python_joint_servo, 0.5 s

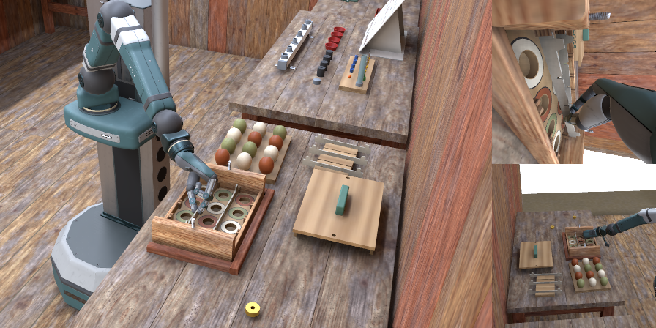R joints -61 33 94 -11 -53, 424 619 47, 69 25 -68, -19 97 17, 0, tips 15 41 124, 17 54 125, 6 45 63. Torso joints 469. Base. Camera 1328 1178 858, -76 -37 -54, -47 88 6
arm.servo_j([-1.063, 0.583, 1.638, -0.195, -0.925])
arm.gripper.move(0.000)
arm.move_thumb(0.015, 0.041, 0.124)
arm.move_index(0.017, 0.054, 0.125)
arm.move_middle(0.006, 0.045, 0.063)
torso.move(0.469)
base.move(0.000, 0.000, 0.000)

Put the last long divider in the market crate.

arm.servo_j([-1.064, 0.583, 1.645, -0.206, -0.925])
arm.move_thumb(0.017, 0.050, 0.121)
arm.move_index(0.018, 0.044, 0.121)
